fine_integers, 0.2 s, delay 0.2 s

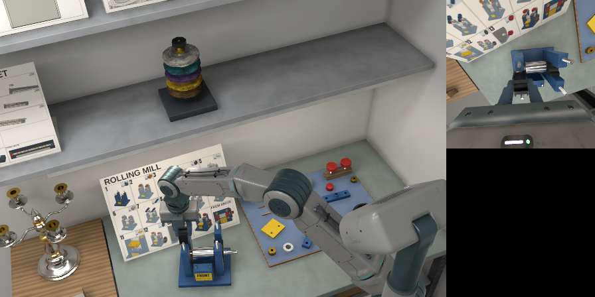R 526 430 189, 0 0 -100, -32 -95 0, 29. Base. Camera -442 552 1417, 71 -20 -68, -33 -94 -6
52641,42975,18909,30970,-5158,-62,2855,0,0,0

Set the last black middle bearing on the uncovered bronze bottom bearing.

52563,42963,18226,30970,-5157,-59,1839,-2,1,2
